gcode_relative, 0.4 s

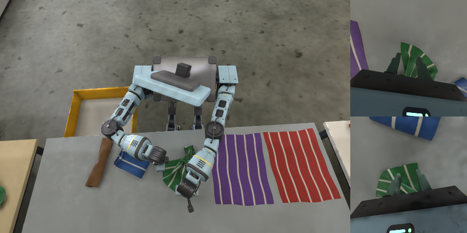R 528 -120 868, -1 0 -100, -99 -12 1, 40. L 677 26 875, -1 1 -100, 0 -100 -1, 41. Base. Camera 776 23 2000, -45 -7 -89, -4 100 -5

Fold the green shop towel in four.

T1 G91 G1 X-0.3 Y2.0 Z-17.7
T2 G91 G1 X1.3 Y-0.7 Z-19.6 A0.3 B-2.7 C0.0 S40.7
